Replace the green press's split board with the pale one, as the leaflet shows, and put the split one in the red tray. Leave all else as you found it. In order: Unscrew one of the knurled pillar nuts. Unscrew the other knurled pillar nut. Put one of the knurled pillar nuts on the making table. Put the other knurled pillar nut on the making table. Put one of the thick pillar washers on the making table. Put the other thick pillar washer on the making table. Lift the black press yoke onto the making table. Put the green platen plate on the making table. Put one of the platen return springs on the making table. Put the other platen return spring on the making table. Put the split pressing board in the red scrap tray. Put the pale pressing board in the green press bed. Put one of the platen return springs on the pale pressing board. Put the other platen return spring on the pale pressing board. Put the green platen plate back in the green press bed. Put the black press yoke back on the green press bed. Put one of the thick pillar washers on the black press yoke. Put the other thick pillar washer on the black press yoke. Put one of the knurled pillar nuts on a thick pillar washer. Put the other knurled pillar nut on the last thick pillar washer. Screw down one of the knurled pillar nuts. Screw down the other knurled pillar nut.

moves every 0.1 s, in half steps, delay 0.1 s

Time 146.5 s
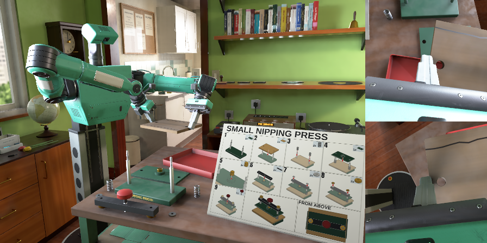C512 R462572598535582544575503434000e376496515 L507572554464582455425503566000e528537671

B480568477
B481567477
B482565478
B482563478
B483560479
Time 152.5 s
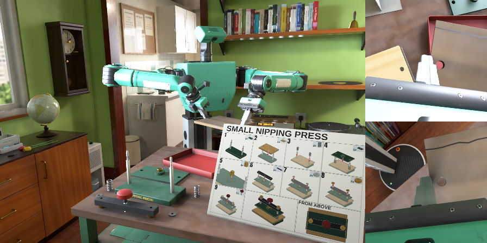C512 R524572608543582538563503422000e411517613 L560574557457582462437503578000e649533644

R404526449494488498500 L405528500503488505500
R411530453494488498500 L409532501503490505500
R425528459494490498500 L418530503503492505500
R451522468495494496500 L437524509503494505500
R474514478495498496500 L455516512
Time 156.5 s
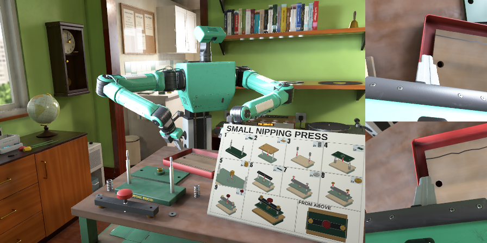C512 R496604592538582543575500434000e403528620 L543605549463582456425501566000e630548637

R579472460500490500500e573490434 L596470475500490500500
R590482457500488500500e588492428 L609480472502490501500
R596480453500488500500 L614480472500488500500
R592478455500488500500 L613476473500488500500
R590478457498488499500 L613472473500488500500
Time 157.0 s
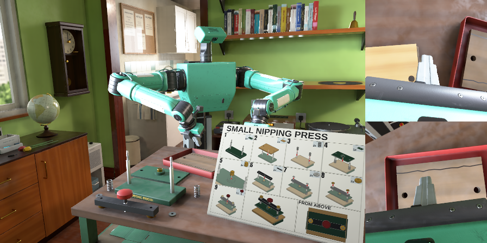C512 R519597580533582548582501442000e422525604 L571598541467582453419500558000e643543642

R590478457497490500500 L613474473500488500500
R592478455497490500500e609498457 L614476472500488500500
R593482454500488500500e616498463 L614478472498488499500
R594484452500488500500 L617482472498488499500
R593490454498488499500 L616488473500488500500
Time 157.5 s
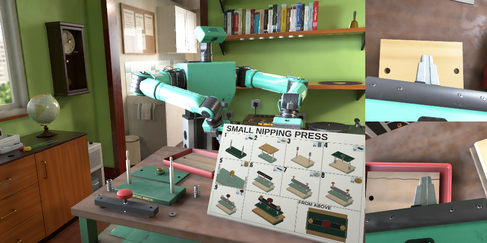C512 R545591567527582551588501452000e450525591 L602592533473582450413501548000e652541647

R589496455497490500500 L610494474500488500500
R577510463497492500500 L595508476500490500500
R562520471498492499500 L575518483500492500500
R534526482 L545524491500494497500
R514524493499498502500 L520522496
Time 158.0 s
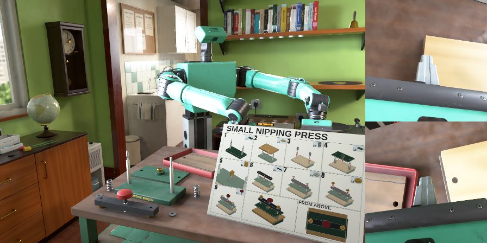C512 R566594556523582553592500460000e482530588 L629594526477582448408500540000e653542648

R500516500 L504512501
hold
R497498503498500499500
R499498502
hold
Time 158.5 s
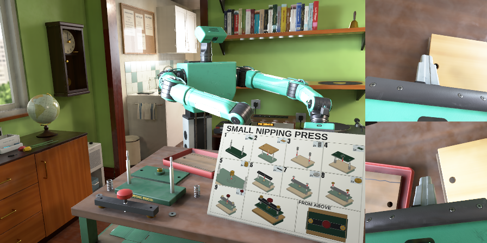C512 R567596555522582552592500461000e486532588 L630597526478582448408501540000e652544648

R507500501500498500500 L503500503500498500500
R517506502 L507504504499496502500
R521520500500498500500 L512520505499496502500
R517532499500496500500 L512534505500496500500
R507542501 L505546504
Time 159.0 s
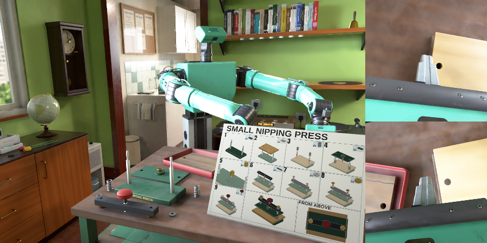C512 R571601554521582553593500463000e493536590 L633601526479582447407501537000e652546648

R502548501 L497552503
R500544500 L495544503
R504532501 L490530505
R508518499 L487518509
R513506498 L482506511
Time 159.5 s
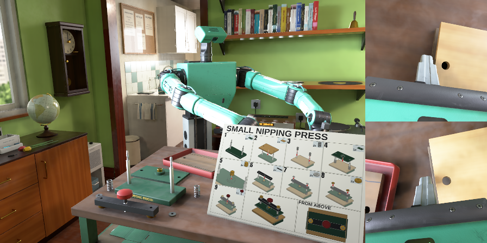C512 R573611553521582553593500463000e499543592 L631612526480582447407501537000e650551648

R515500497 L482500511
R514498499 L484498510
R513498500 L481498507
R514498502 L476498506
R514498502
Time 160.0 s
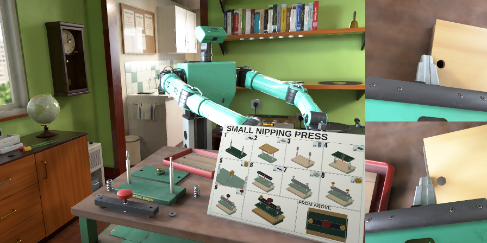C512 R575612552520582554593502464000e506545594 L631613528481582446407502535000e652551649

hold
hold
hold
R514488502 L474488506
R514474502 L474474506
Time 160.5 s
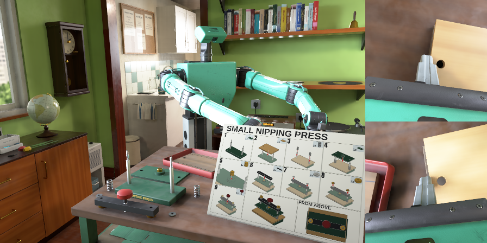C512 R575612552519582554593502464000e507545594 L631612528482582446406503535000e652551649

R516450503 L471454509
R516430506497504495500 L465436512502506504500
R517416520497508495500e468448485 L460422519502510504500
R518406534497512495500e446438483 L454412526503516505500
R516400548498518493500 L447408534503522505500
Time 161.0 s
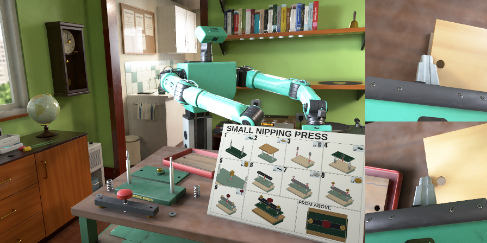C512 R575598555519582553592504462000e500536591 L630598529482582446407504537000e656544651

R517396563497524492500 L442406543503526505500
R519404572497526492500e423434497 L437412549502528507500
R520414578499530492500 L434424554503532508500e513474509
R522436588499534492500 L428448562503536508500
R523458596498538490500 L423470571503540508500
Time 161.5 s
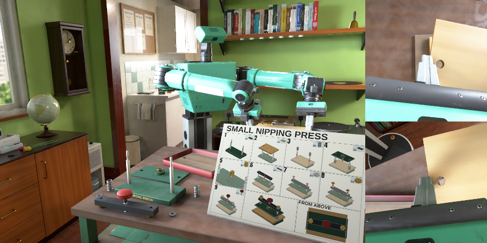C512 R575576576528583548583504444000e477517589 L624575539472583451416504555000e663534655

R524474600495540490500 L418488580505544507500
R526482599495542490500e464458511 L415496586505546507500
R526486599495544490500e477446514 L416502594508546507500
R527484597495546490500e493436518 L414502600508546507500
R526484586495544490500e514420523 L418502601508546507500
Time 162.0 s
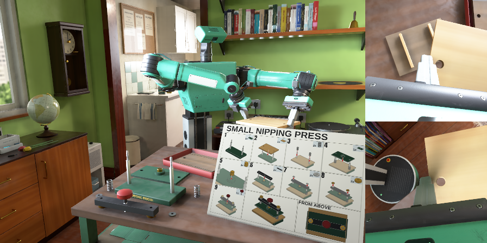C512 R577574609543583535560504420000e464505592 L610572556457582463440504580000e669534662

R527484573494540492500 L425500596509542505500
R523484547494532492500 L439502580509532505500
R518484516494522492500 L453502560509524505500
R511488491 L466502542510516504500
R508490475
